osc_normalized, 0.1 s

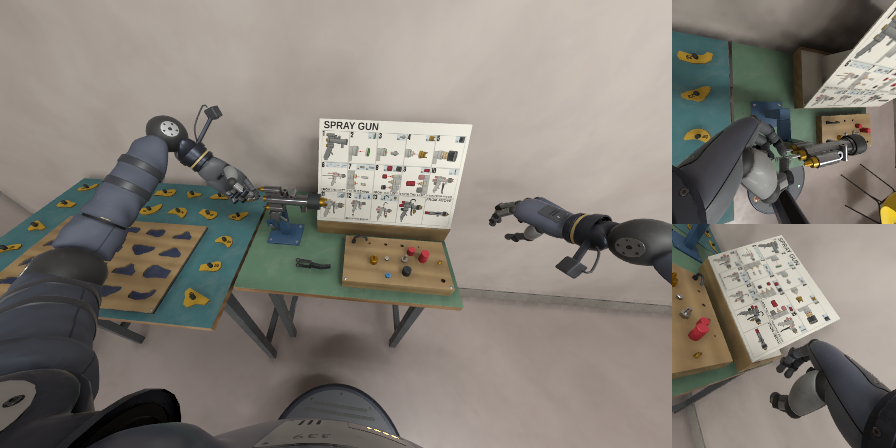R 546 -362 972, 41 1 -91, 72 61 33, 30, tips 15 24 125, 24 69 126, 6 69 125, -10 40 66, -22 39 59. L 529 264 1016, -48 -77 -41, -65 0 76, 0, tips 17 -36 107, 18 -55 109, 7 -44 67, -10 -41 60, -22 -41 54. Base. Camera 129 10 1395, 67 8 -74, 12 -99 0

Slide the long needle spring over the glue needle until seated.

[0.000, 0.000, 0.000, 0.000, 0.000, 0.000, 0.37, 0.000, 0.000, 0.000, 0.000, 0.000, 0.000, 0.000, 0.000, 0.000, 0.000, 0.000, 0.000, 0.000, 0.000, 0.000, 0.001, -0.007, -0.002, 0.000, 0.000, 0.000, 1.00, 0.000, 0.000, 0.000, 0.000, 0.000, 0.000, 0.000, 0.000, 0.000, 0.000, 0.000, 0.000, 0.000, 0.000, 0.000, 0.000, 0.000, 0.000]
